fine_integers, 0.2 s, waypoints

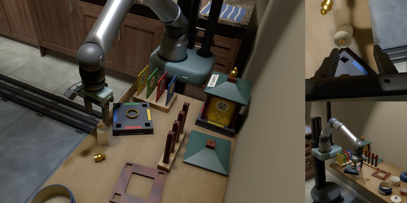R 659 -47 119, -1 0 -100, -12 -99 0, 60. Camera 1120 321 686, -71 -27 -65, -41 91 8
65855,-4675,11942,31350,-1854,-151,6001

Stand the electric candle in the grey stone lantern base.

66847,-3039,10242,31369,-1969,-14,6001
